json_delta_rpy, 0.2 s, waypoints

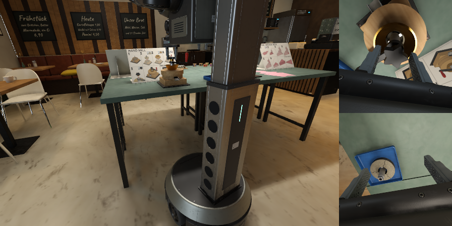R 467 -326 1032, 0 0 -100, 97 -22 0, 110. L 468 -36 974, 0 0 -100, 87 49 0, 57. Base. Camera -562 578 1049, 80 -45 -40, -50 -86 -4

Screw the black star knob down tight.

{"right": {"position": {"x": -0.1, "y": -0.1, "z": -0.3}}, "left": {"position": {"x": -0.7, "y": 0.3, "z": -0.2}, "rotation": {"roll": 0.0, "pitch": 0.0, "yaw": 25.5}, "grip": 0.16}, "base": {"forward": -0.1, "left": 0.0, "turn_left": 0.0}}
